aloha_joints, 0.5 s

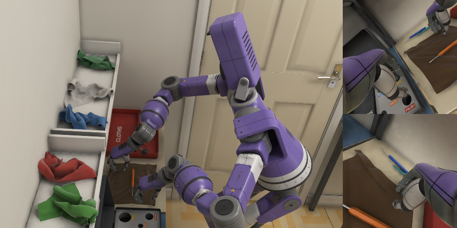R joints 97 25 -92 94 31 -69 78, 564 -18 45, 0 0 -100, 100 7 0, 21, tips 15 29 124, 21 65 125, 4 65 125, -13 65 121. L joints 92 69 -84 136 33 -69 72, 436 198 113, 0 0 -100, -100 7 0, 30, tips 16 -24 125, 21 -69 125, 4 -69 125, -13 -70 122. Torso joints 376. Base. Camera 472 1266 1305, -7 -80 -59, -100 1 9
[1.602, 1.204, -1.465, 2.370, 0.573, -1.196, 1.264, 0.31, 0.016, -0.024, 0.125, 0.021, -0.069, 0.125, 0.004, -0.069, 0.125, -0.013, -0.070, 0.122, 1.693, 0.437, -1.603, 1.644, 0.547, -1.201, 1.354, 0.22, 0.015, 0.029, 0.124, 0.021, 0.065, 0.125, 0.004, 0.065, 0.125, -0.013, 0.065, 0.121, 0.376, 0.000, 0.000, 0.000]

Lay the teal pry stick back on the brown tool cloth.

[1.602, 1.204, -1.465, 2.370, 0.572, -1.196, 1.264, 0.31, 0.015, -0.024, 0.125, 0.022, -0.069, 0.125, 0.004, -0.069, 0.125, -0.013, -0.070, 0.122, 1.738, 0.374, -1.572, 1.304, 0.680, -1.011, 1.144, 0.22, 0.014, 0.029, 0.124, 0.021, 0.065, 0.125, 0.004, 0.065, 0.125, -0.013, 0.065, 0.121, 0.376, 0.000, 0.000, 0.000]
